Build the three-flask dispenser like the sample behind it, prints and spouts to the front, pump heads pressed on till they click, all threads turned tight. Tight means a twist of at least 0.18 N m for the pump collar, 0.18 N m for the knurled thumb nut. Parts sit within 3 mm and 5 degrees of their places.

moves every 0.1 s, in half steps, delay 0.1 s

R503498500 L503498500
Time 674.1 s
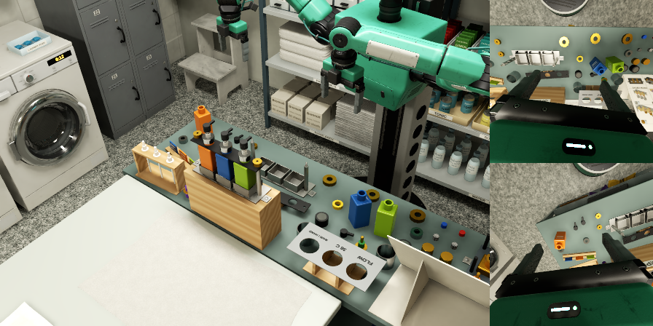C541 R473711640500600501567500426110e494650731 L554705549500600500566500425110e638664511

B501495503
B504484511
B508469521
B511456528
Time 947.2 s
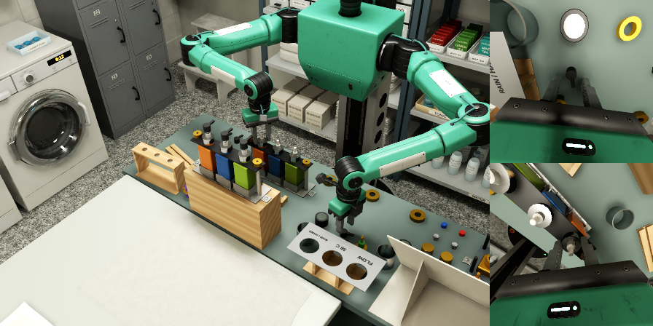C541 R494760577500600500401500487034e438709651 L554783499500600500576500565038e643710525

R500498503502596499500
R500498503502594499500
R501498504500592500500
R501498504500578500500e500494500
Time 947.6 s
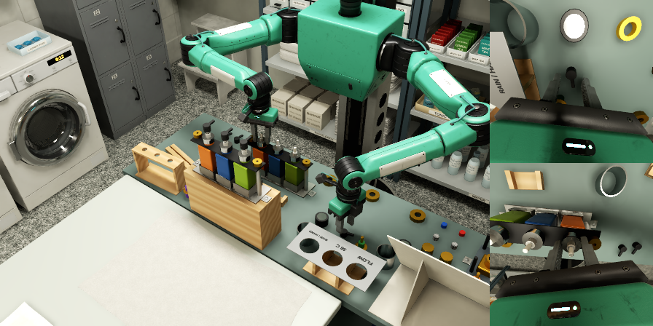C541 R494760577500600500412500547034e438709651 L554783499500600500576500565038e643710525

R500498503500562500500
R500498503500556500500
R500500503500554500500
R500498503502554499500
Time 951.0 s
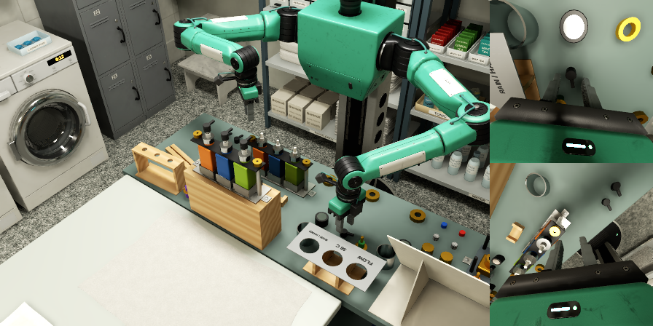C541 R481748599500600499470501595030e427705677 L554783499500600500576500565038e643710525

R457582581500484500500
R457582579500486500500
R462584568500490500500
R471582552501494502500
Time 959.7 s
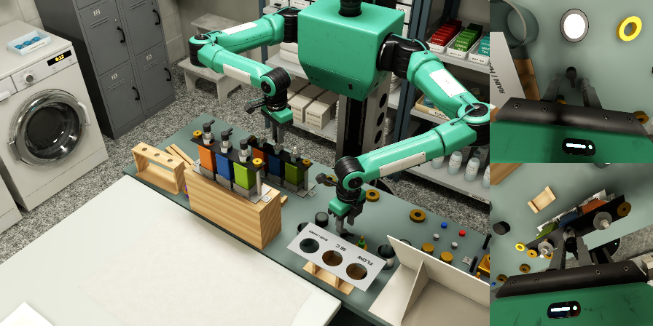C541 R507751566500600499444501583020e447703637 L554783499500600500576500565038e643710525

R500506503
R500516503
R501522504
R501528504
R501532504
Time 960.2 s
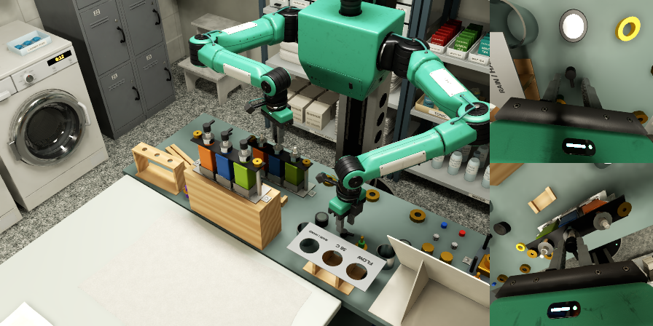C541 R507751566500600498444501583020e447703638 L554783499500600500576500565038e643710525

R501534504
R501528504
hold
hold
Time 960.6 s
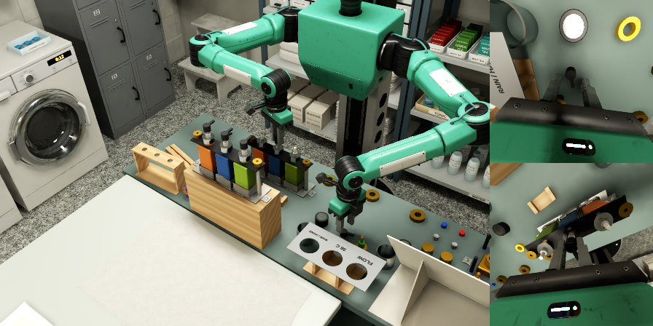C541 R507752566500600499444501583020e447704637 L554783499500600500576500565038e643710525

R501520504
R501510504
R501502504
R501496504
R501494504
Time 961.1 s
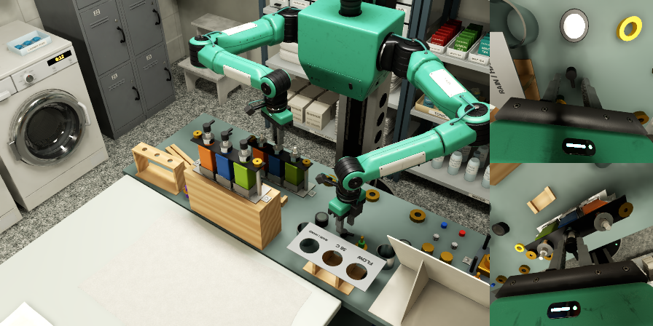C541 R507752566500600499444501583020e447704637 L554783499500600500576500565038e643710525

hold
hold
hold
L498510504
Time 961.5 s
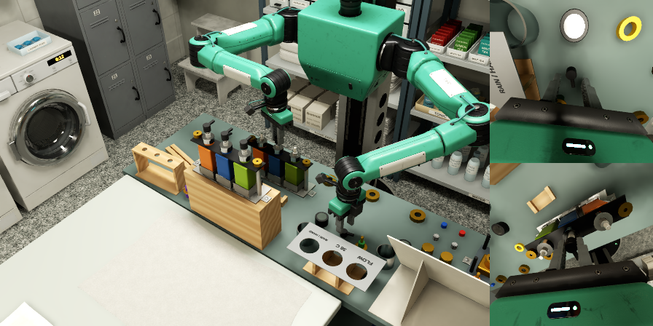C541 R507752566500600499444501583020e447703637 L554783499500600500576500565038e643710525

R501498504500500500512 L498524504500498500500
L498532504
R500496503 L500528503
R500484503 L501522504
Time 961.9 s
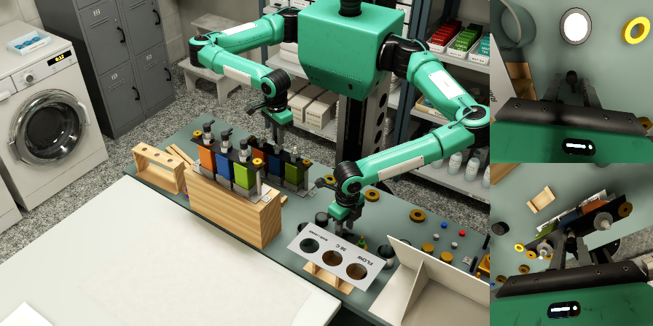C541 R507752566500600499444501583021e447703637 L554788499500600500575500566038e642712524

R497470507 L500512503500500500472
R488452518 L500504503
R471440535500502500506
R447456564500506500500
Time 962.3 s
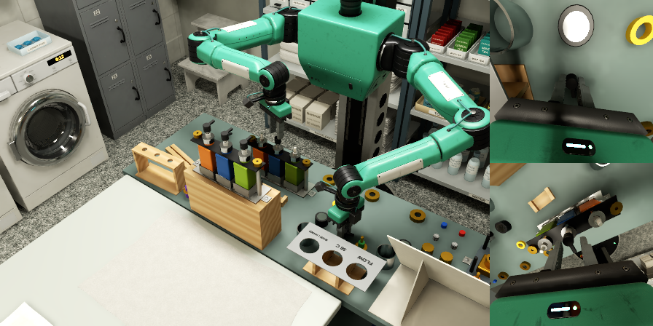C541 R506744568500600500444501583038e447700639 L554791499500600500575500566021e642713524

R427486587500508500500
R418516599500508500500
R419538598503510500500
R423550595503510500500
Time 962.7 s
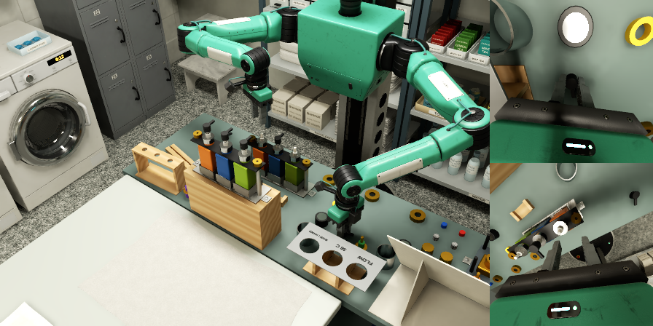C541 R490743586500600499449501586038e436700656 L554791499500600500575500566020e642713524

R425556591500510500500
R425558589500510500500
R428562589503510500500e477528614
R428564589501510502500
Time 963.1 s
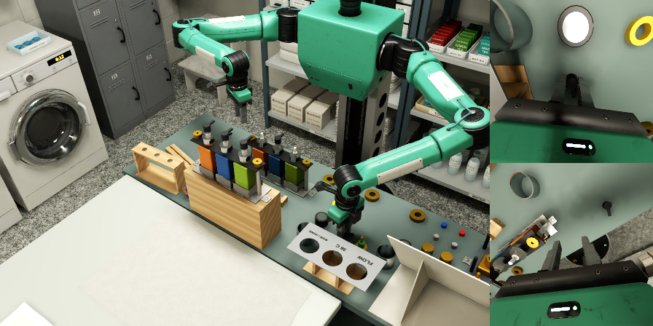C541 R472757607500600500457500590038e425709687 L554791499500600500575500566020e642713524

R430564585500508500500
R438568575500506500500
R450570561501504502500
R472570537
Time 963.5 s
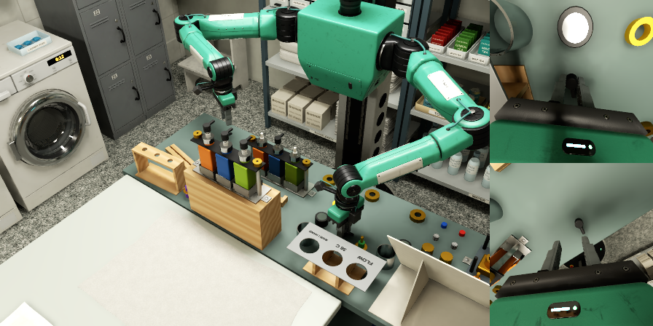C541 R460770622500600500461500592038e425714706 L554791499500600500575500566020e642713524

R491566511
R500548500
R503530500
R501512502
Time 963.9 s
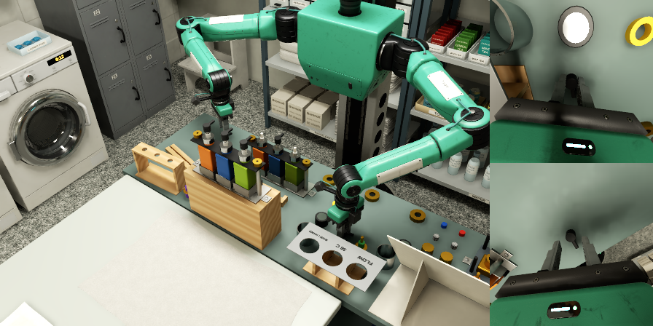C541 R458783625500600501461499592038e425720711 L554791499500600500575500566020e641713524

hold
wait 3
R503498500
hold
R502498499
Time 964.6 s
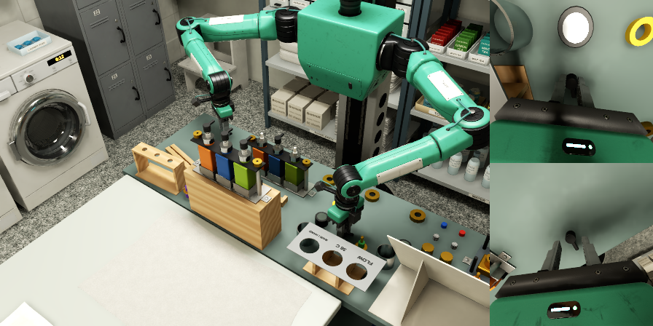C541 R458784625500600501461499592038e425720711 L554791499500600500575500566020e641713524

hold
hold
hold
L501486502
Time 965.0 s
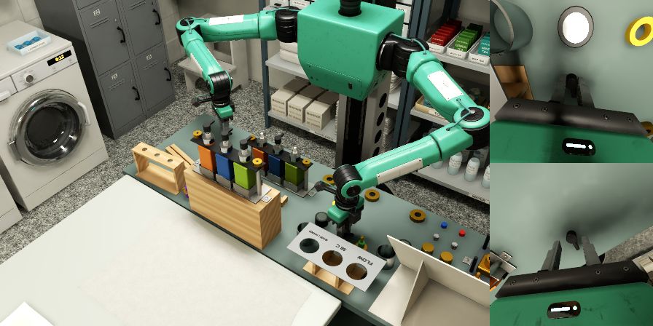C541 R458784624500600501461499592038e425720711 L554791499500600500575500566020e642713524

L501470502
L501442502
L498420504500498500500
L491402516500494500500
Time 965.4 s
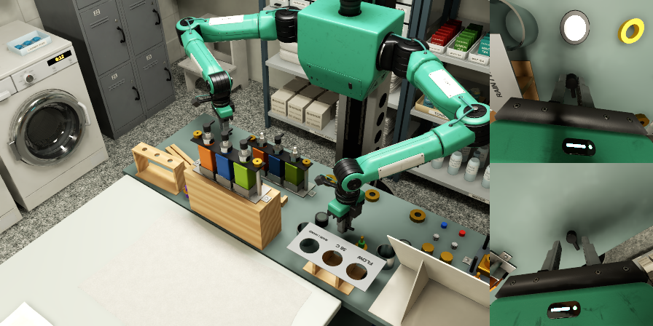C541 R458784624500600501461499592038e425720711 L554782499500600500575500566020e643711525

L483396531500486500500e491456501
Re499496496 L468404556500470500500
L454420578500452500500
R501498502 L448426590500438500500
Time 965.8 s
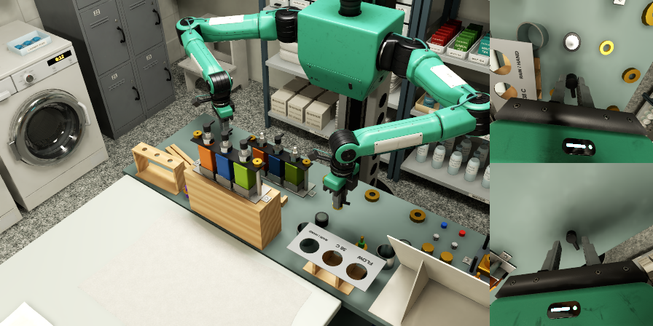C541 R458783624499600501461499592038e425720711 L549762508500600500563500577020e642702525

L449428591500430500500
L451428588500426500500
L451430588501422502500
L451436588501422502500e441454507
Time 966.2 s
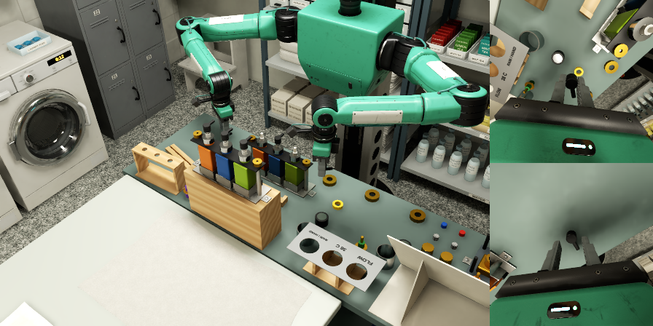C541 R458784624500600501461499592038e425719711 L537746529500600499510501600020e630692525

L448442590500422500500e436450510
L448464590500428500500e432458511
L451490588501438502500e434472510
L461510573501452502500
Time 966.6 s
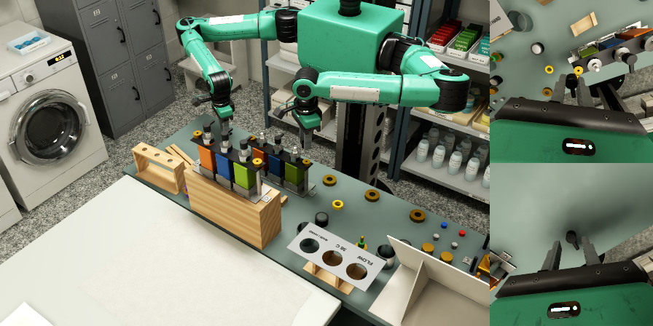C541 R458784625500600501461499592038e425719711 L525738548500600499459501591020e617683527

L472520554503468500500
L484522533502484499500
L494518516500494500500
hold
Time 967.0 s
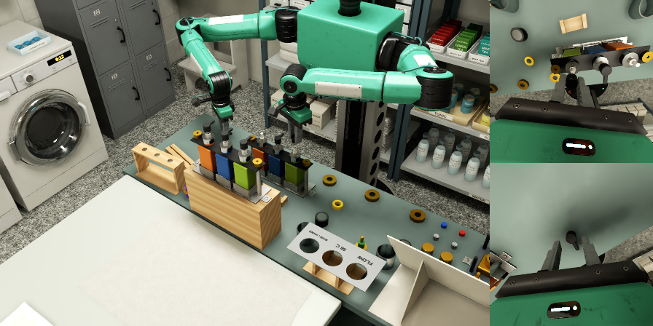C541 R458784624500600501461499592038e425719711 L521742555501600500446501584020e610683528

L504502502
hold
L503500500
hold
hold
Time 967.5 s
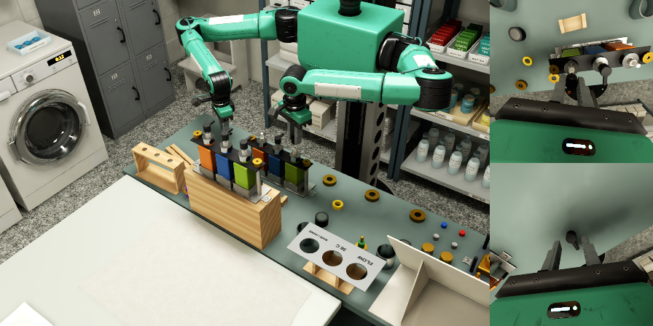C541 R458784625500600501461499592038e425719711 L521743556501600500445501584020e610683528

hold
hold
L503500500
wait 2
L503498500
hold
L503500500
L503500500500502500500
L503502500500504500500
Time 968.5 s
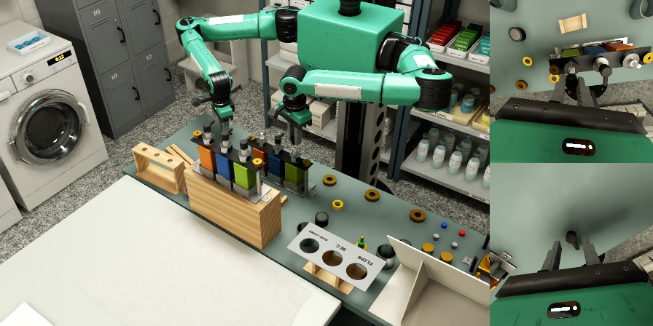C541 R458784625500600501461499592038e425719711 L521743556501600500445501584020e610683528

L503500500500504500500
L503500500500504500500
hold
L504500502498504501500
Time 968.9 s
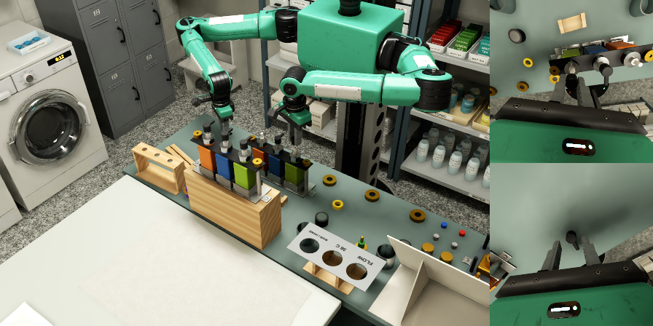C541 R458784625500600501461499592038e425719711 L521744556501600500448501585020e610684528

hold
L501500502501504502500
hold
L503500500500504500500
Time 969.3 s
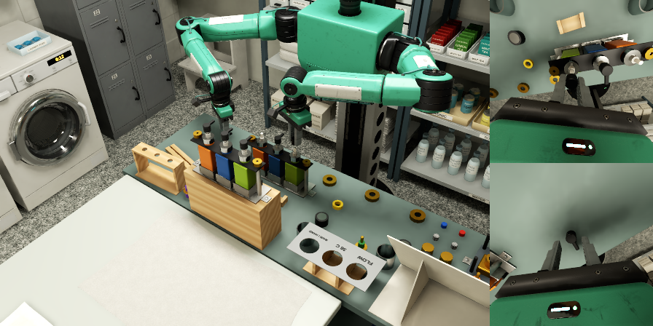C541 R458784625500600501461499592038e425719711 L521744556500600500450500587020e610684527

hold
L503498500500504500500
hold
L503500500500502500500
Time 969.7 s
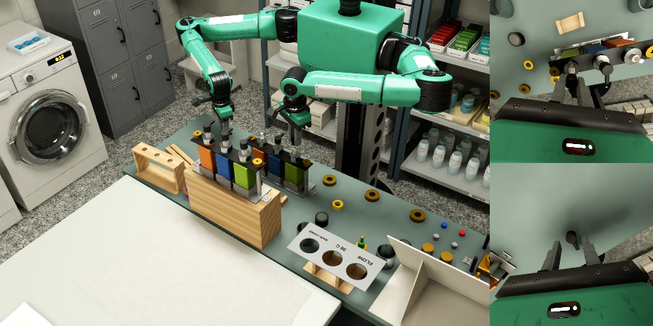C541 R458784625500600501461499592038e425719711 L521744556500600500453500588020e610684527

L504500502500504500500
hold
L503498500500504500500
hold
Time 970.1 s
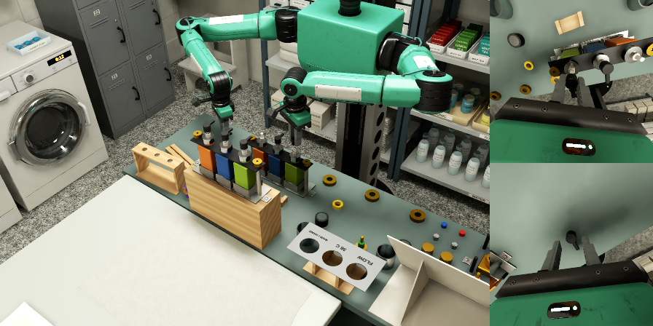C541 R458784625500600501461499592038e425719711 L521744556500600500454500589020e610685527

L501500502500504500500
hold
L503500500498504501500
hold
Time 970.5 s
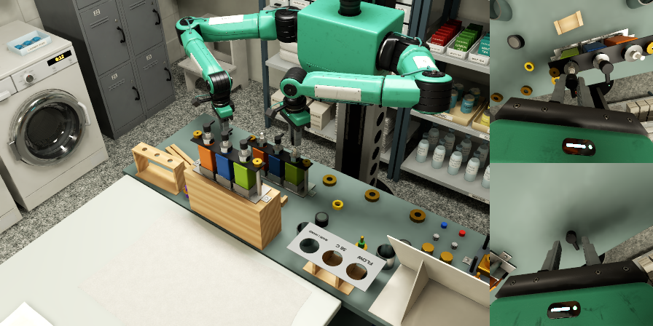C541 R458784625500600501461499592038e425719711 L521745556500600500457501590020e610685527

L504498502500504500500
hold
L501500502500502500500
L503500500500504500500
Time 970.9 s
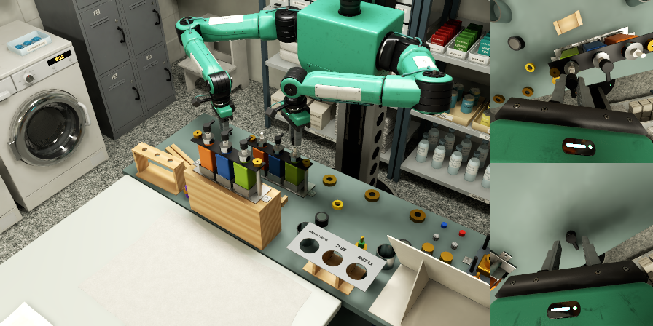C541 R458784625500600501461499592038e425719711 L521745556500600499459501591020e610685527

L503500500
L503500500500504500500
hold
L503498500500504500500
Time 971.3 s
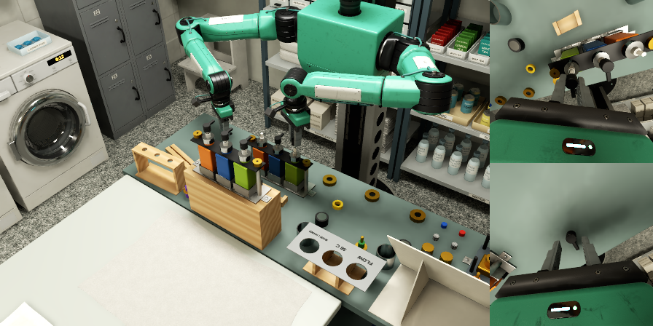C541 R458784625500600501461499592038e425719711 L521745556501600499462501592020e610685527

hold
L504500502501504502500
hold
L503500500500502500500
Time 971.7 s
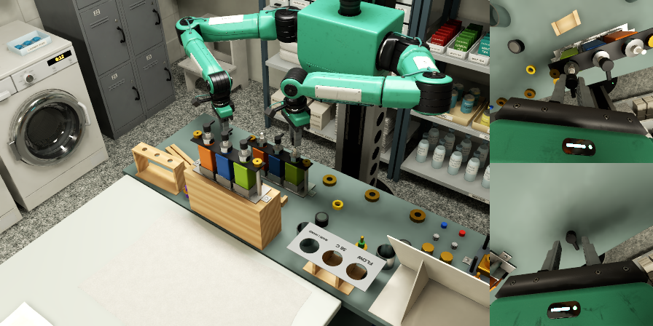C541 R458784625500600501461499592038e425719711 L521745556500600500464500593020e610686527

L501498502500504500500
hold
L503500500500504500500
hold
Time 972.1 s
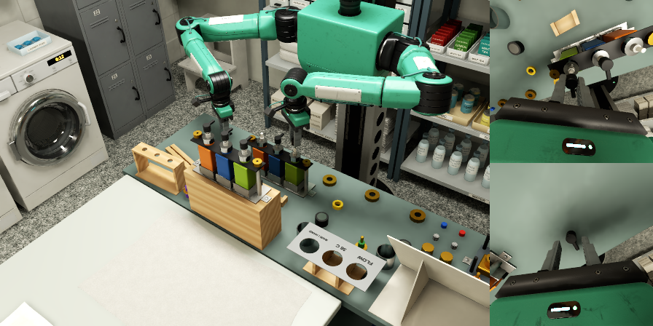C541 R458784625500600501461499592038e425719711 L521745556500600500466500594020e610686527

L503500500498504501500
hold
L504498502500502500500
L503498500500504500500
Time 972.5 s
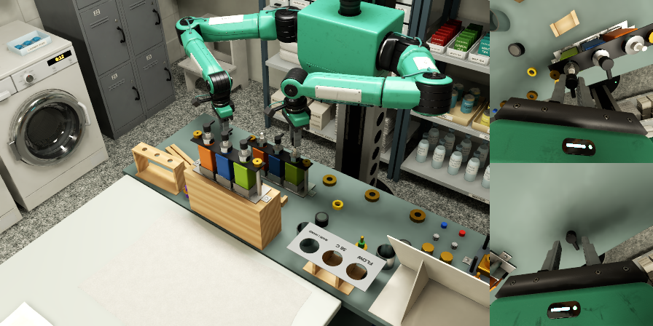C541 R458784625500600501461499592038e425719711 L521745556500600499468501595020e610686527

L503500500500504500500
L503500500500504500500
hold
L501498502500502500500
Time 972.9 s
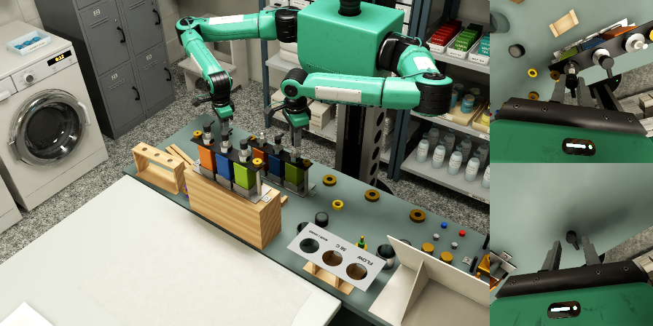C541 R458784625500600501461499592038e425719711 L521746556500600499471501596020e610686527

L502500503500504500500
hold
L503500500500504500500
hold
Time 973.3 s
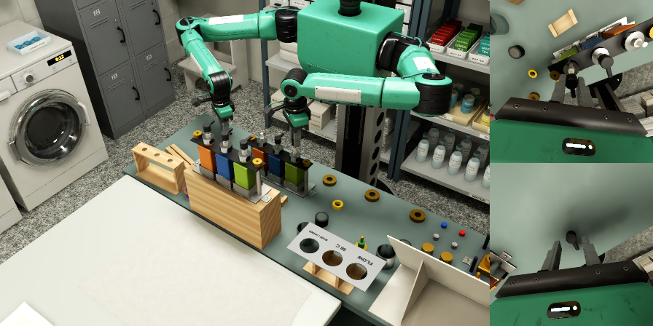C541 R458784625500600501461499592038e425719711 L521746556500600500474501596020e610687527

L503500500500504500500
hold
L503500500500504500500
hold
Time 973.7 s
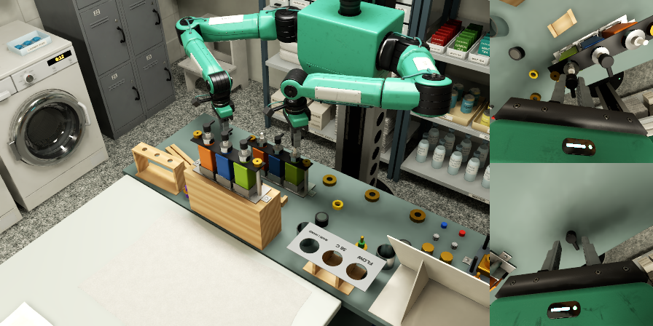C541 R458784625500600501461499592038e425719711 L521746556501600500475501597020e610687527

L503500500501504502500
hold
L504504502498502501500
L502508503
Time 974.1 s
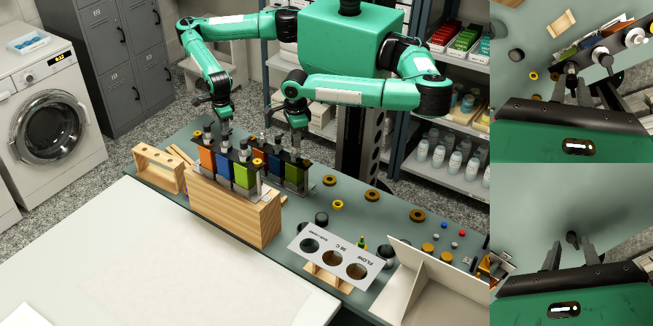C541 R458784625500600501461499592038e425719711 L521746556500600500478500598020e610687527

L501508502
hold
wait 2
L504500502
L503506500
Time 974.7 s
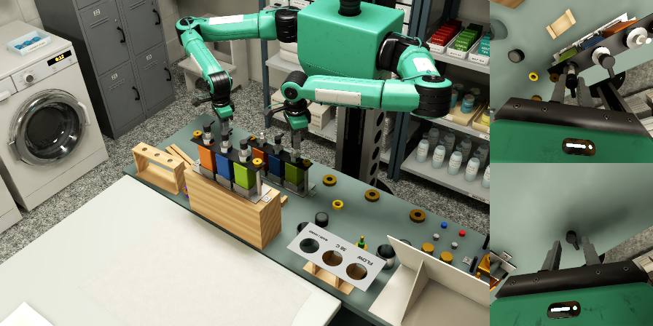C541 R458784625500600501461499592038e425719711 L521748556500600499478501598020e610688526

L503510500
L503510500
L504512502
L504516502502500499500
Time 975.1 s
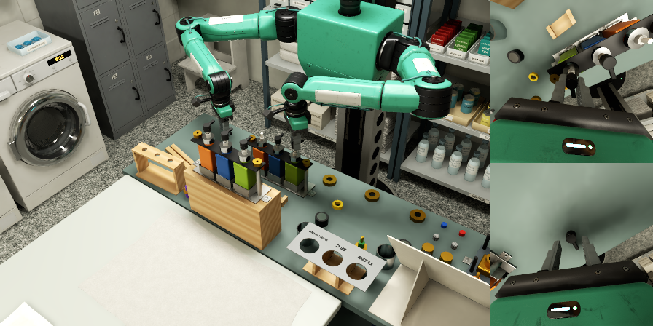C541 R458784625500600500461499592038e425719711 L521749556500600499478501598020e610688526

L502500499500500500500
L503500500502500499500
hold
L504498502
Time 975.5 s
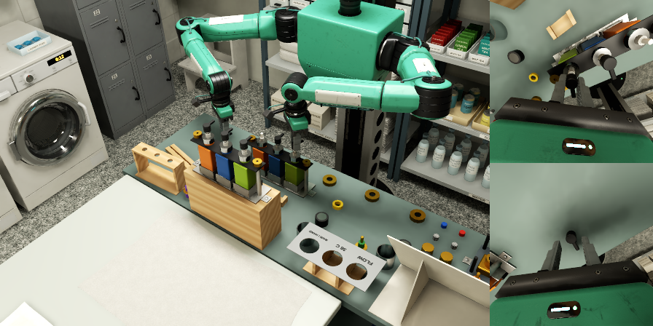C541 R458784624500600501461499592038e425719711 L521749556500600499478501598020e610689526

hold
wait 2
L504496502
L504494502500502500500
L504496502
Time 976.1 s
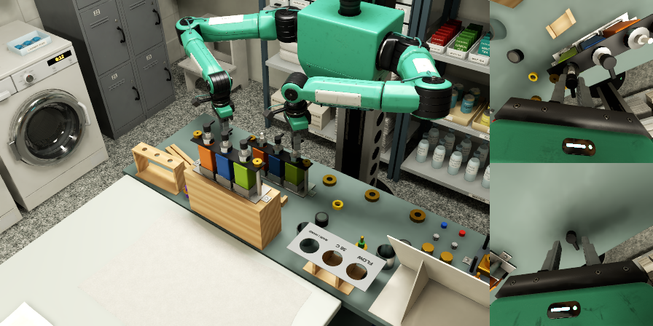C541 R458784624500600501461499592038e425719711 L521749556500600499478501598020e610689526

L501504502
L501508502
L503512500
L503516500
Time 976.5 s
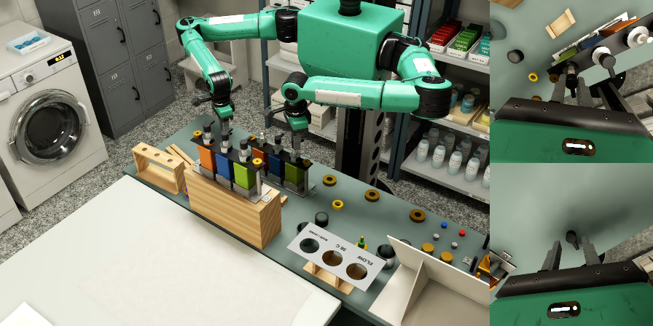C541 R458784625500600500461499592038e425719711 L521749556500600499479501598020e610689526

L502500499500500500500
hold
hold
hold
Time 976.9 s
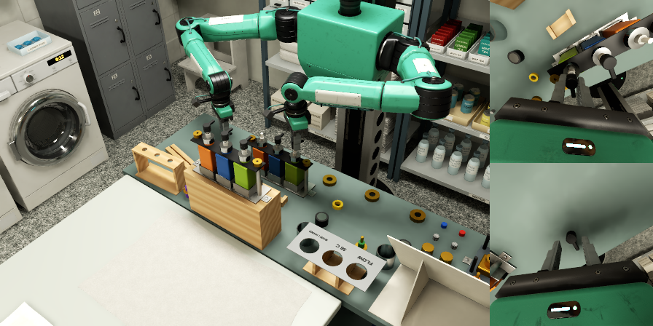C541 R458784624500600501461499592038e425719711 L521749556500600499479501598020e610689526

L505498504500500500500
hold
L501498502
hold
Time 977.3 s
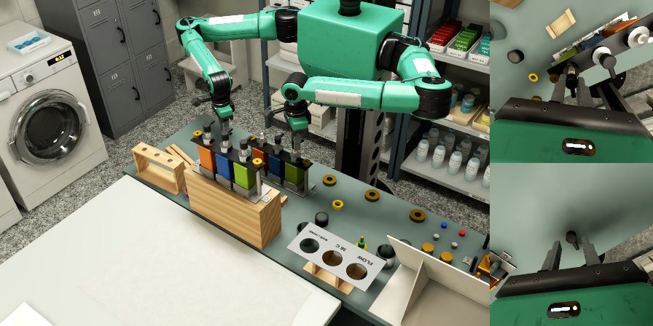C541 R458784625500600501461499592038e425719711 L521749556500600499479501598020e610689526

L503496500
L503494500
L501496502
L501504502
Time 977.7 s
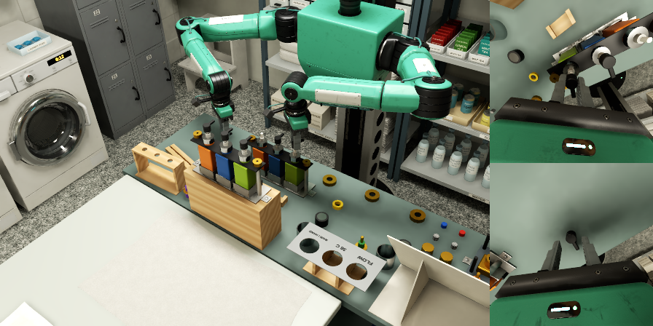C541 R458784625500600501461499592038e425719711 L521748556500600499479501598020e610689526

L503508500
L503510500
L503514500
L504518502
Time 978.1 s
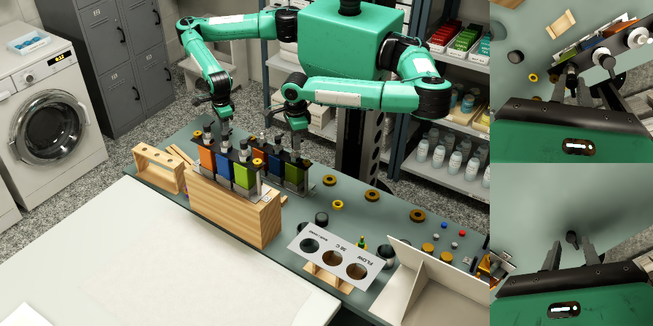C541 R458784625500600500461499592038e425719711 L521749556499600499479501598020e610689526

L503500500
hold
hold
hold
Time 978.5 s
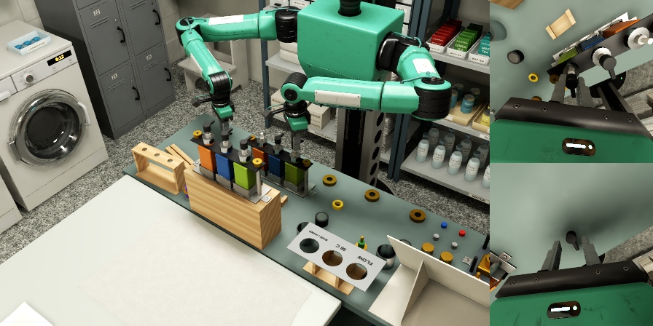C541 R458784624500600501461499592038e425719711 L521749556500600499479501598020e610689526

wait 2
L503498500
L504496502500498500500
L507494503
L506498501
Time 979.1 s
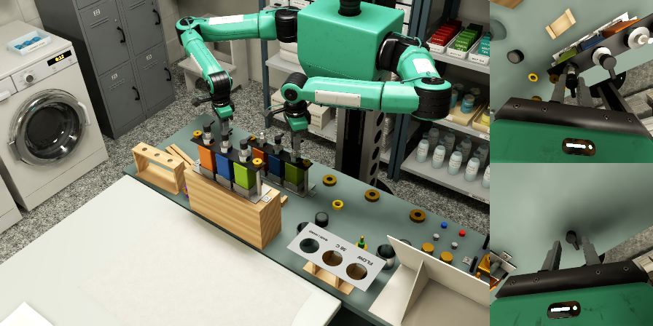C541 R458784624500600501461499592038e425719711 L521749556500600499478501598020e610689526

L503504500
L501508502
L501512502
L503516500
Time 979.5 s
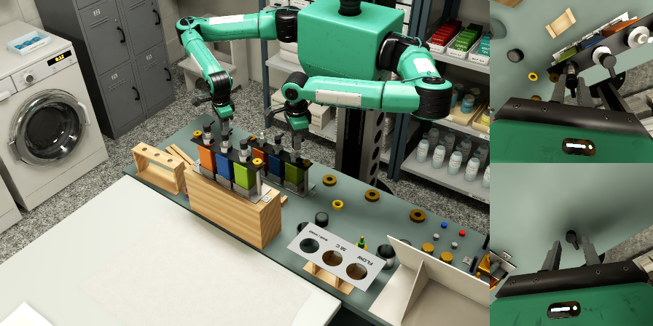C541 R458784625500600500461499592038e425719711 L522749556500600499478501598020e610689526

L502500499500500500500
hold
hold
hold
